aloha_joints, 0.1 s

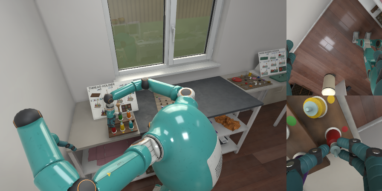R joints 109 29 -80 78 95 -81 -45, 508 52 97, 0 7 -100, -46 89 7, 12, tips 0 -16 145, 12 13 146, -12 14 147. L joints 67 128 -30 102 -55 104 -79, 316 484 357, 0 0 -100, 0 -100 0, 126, tips 0 75 145, 12 -74 147, -12 -74 147. Torso joints 435. Base. Camera -195 528 892, 52 -65 -56, -80 -60 -6
[1.173, 2.232, -0.526, 1.773, -0.963, 1.821, -1.380, 1.00, 0.000, 0.075, 0.145, 0.012, -0.074, 0.147, -0.012, -0.074, 0.147, 1.900, 0.506, -1.389, 1.366, 1.656, -1.412, -0.790, 0.10, 0.000, -0.016, 0.145, 0.012, 0.013, 0.146, -0.012, 0.014, 0.147, 0.435, 0.000, 0.000, 0.000]

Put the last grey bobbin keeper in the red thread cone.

[1.173, 2.233, -0.526, 1.773, -0.963, 1.821, -1.380, 1.00, 0.000, 0.075, 0.145, 0.012, -0.074, 0.147, -0.012, -0.074, 0.147, 1.900, 0.506, -1.389, 1.366, 1.656, -1.412, -0.790, 0.10, 0.000, -0.016, 0.145, 0.012, 0.013, 0.146, -0.012, 0.013, 0.146, 0.435, 0.000, 0.000, 0.000]
